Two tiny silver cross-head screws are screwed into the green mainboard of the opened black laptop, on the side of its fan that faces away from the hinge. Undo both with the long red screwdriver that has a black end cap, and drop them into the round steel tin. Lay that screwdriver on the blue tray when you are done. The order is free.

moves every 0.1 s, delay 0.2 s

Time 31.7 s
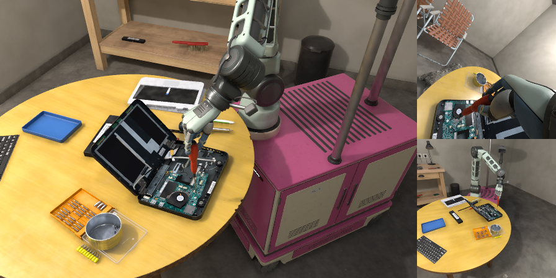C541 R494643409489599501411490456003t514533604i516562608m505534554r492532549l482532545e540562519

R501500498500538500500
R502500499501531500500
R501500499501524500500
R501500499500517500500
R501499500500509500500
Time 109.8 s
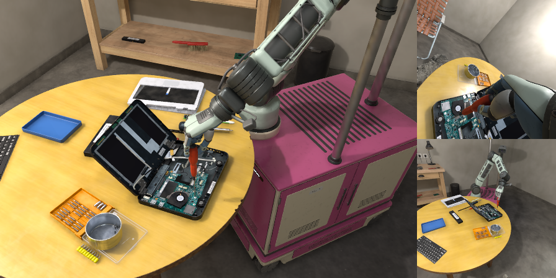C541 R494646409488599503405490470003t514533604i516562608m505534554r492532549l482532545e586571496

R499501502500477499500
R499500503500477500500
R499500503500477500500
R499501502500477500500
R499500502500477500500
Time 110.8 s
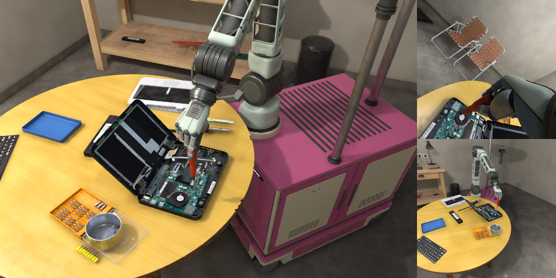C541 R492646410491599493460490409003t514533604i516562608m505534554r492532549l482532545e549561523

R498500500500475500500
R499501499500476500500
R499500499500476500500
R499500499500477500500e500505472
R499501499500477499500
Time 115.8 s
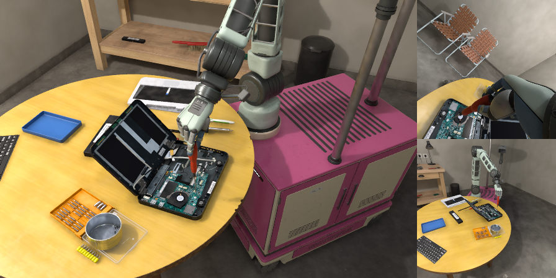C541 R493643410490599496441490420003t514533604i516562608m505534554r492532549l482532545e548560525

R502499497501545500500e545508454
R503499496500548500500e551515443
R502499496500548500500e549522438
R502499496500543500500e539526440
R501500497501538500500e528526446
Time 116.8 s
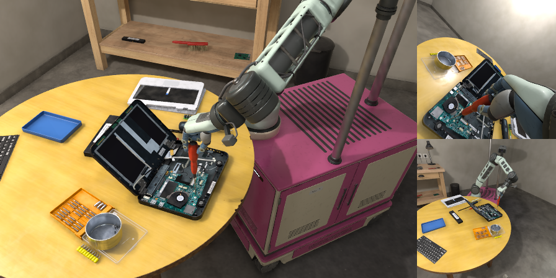C541 R494643407494599509407491536003t514533604i516562608m505534554r492532549l482532545e580576481

hold
R500498500500500500500
hold
R501499501
R501499501
hold
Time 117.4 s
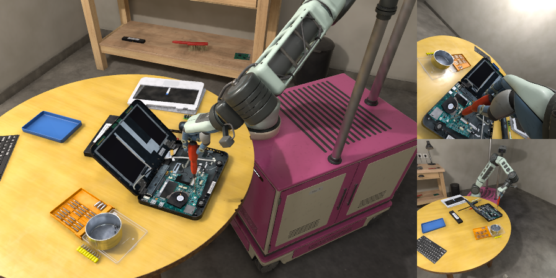C541 R494643407494599510408491539003t514533604i516562608m505534554r492532549l482532545e580577479

hold
R500500501
R500501502
R500502502
R500503502
R500503501
R500502501
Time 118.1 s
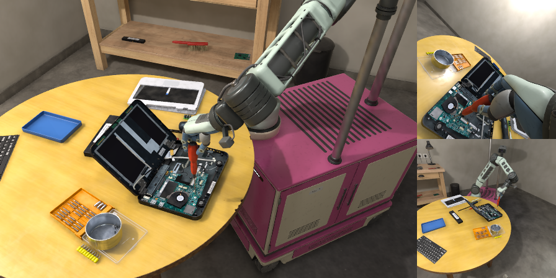C541 R494644407494599510408491539003t514533604i516562608m505534554r492532549l482532545e580577479

hold
R501499501
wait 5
R500500501
hold
R501500501
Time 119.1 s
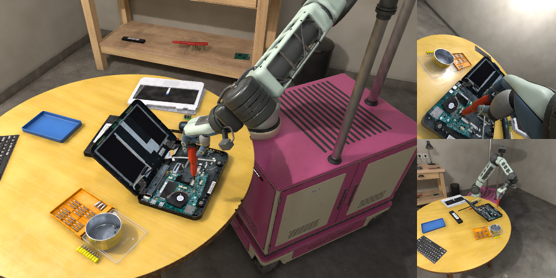C541 R494645407494599510408491539003t514533604i516562608m505534554r492532549l482532545e580577479

hold
hold
hold
R500500501
hold
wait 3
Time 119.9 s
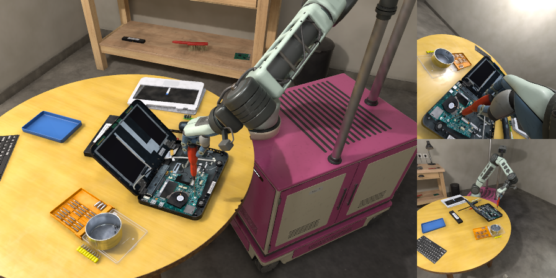C541 R493646407494599510408491539003t514533604i516562608m505534554r492532549l482532545e581578478

hold
R501500501500498500500
R501500501500495500500
R501500501500490500500
R500500502500484500500
R501500503500477500500
R501500503500472500500
R501500503499470500500
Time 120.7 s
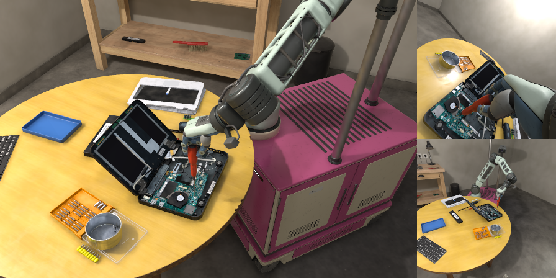C541 R493646408493599509404491525003t514533604i516562608m505534554r492532549l482532545e580575483

R500500503499469500500
R500500503500470500500
R500500503500470500500
R500500503500470500500
R499500503499469500500
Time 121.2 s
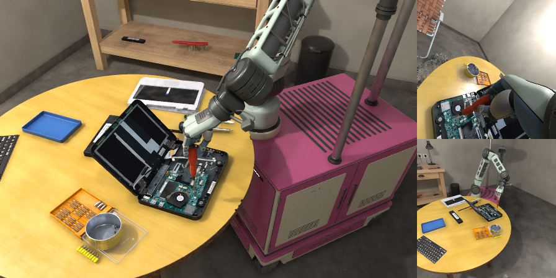C541 R493646409489599504405491471003t514533604i516562608m505534554r492532549l482532545e569565503

R500500502499470500500
R500500502500470500500
R499500502500469499500
R499500502498473497500
R498500502497478495500
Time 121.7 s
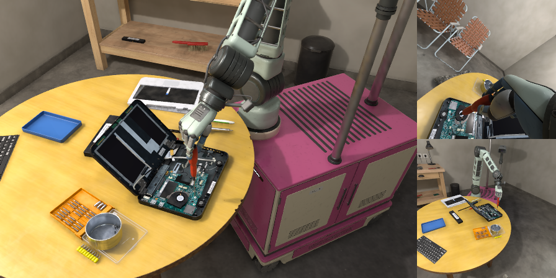C541 R493646409489599497435491424003t514533604i516562608m505534554r492532549l482532545e552561520

R499500501497480493500
R501500500498474495500
R500500500500462505500
R498501500500459509500
R497501499500463505500
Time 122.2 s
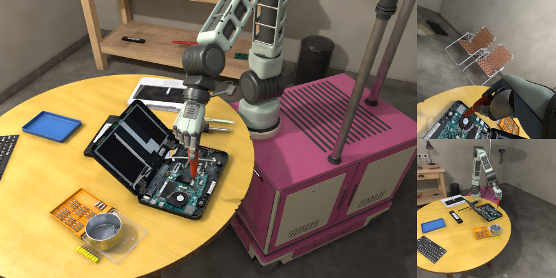C541 R493646410500600491475491404003t514533604i516562608m505534554r492532549l482532545e550561520

R498500499500467501500
R499500499500469499500
R499501499500470499500
R499501498500469500500
R499500498500469500500
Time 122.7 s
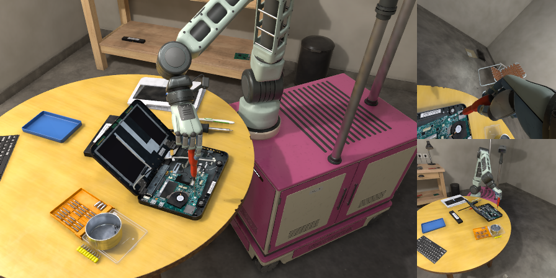C541 R491646409498599489541491409003t514533604i516562608m505534554r492532549l482532545e550564503

R499501498500469499500
R500501499500470499500
R500500499500470500500
R500501498501471500500
R500501498501474499500
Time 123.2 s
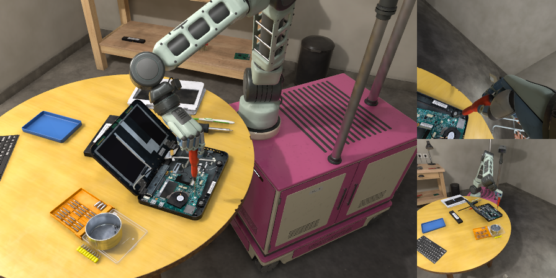C541 R491646408504599489583490445003t514533604i516562608m505534554r492532549l482532545e545571485

R500500499500480499500
R501501499500486500500
R500501500501492500500
hold
hold
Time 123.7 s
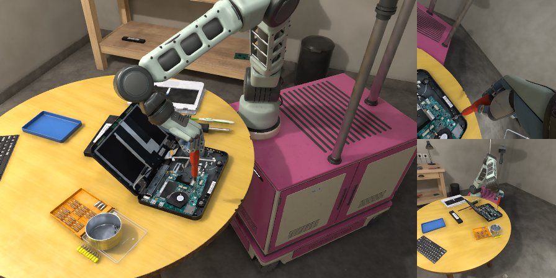C541 R491646408508599492598491483003t514533604i516562608m505534554r492532549l482532545e541577474

hold
R501498500
R501495500e503501498
R501492501e505502496
R501491501e505502497
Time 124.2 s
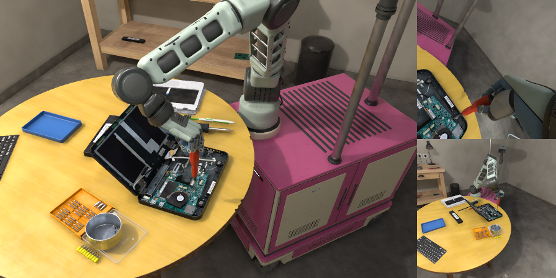C541 R491646408509599493599491486003t514533604i516562608m505534554r492532549l482532545e541577473

R501493501e503501498
R501496500
R500497500
R499498501500500499500
hold
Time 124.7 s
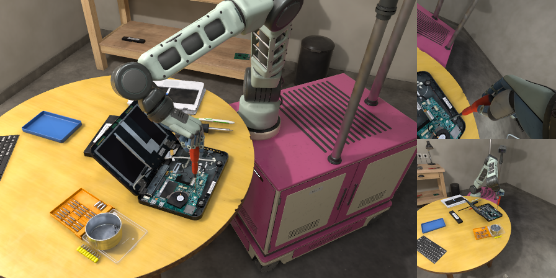C541 R491643407509599493599490486003t514533604i516562608m505534554r492532549l482532545e543578472

hold
hold
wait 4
R500499501499506500500
R501499502499516500500
R502498504500530500500
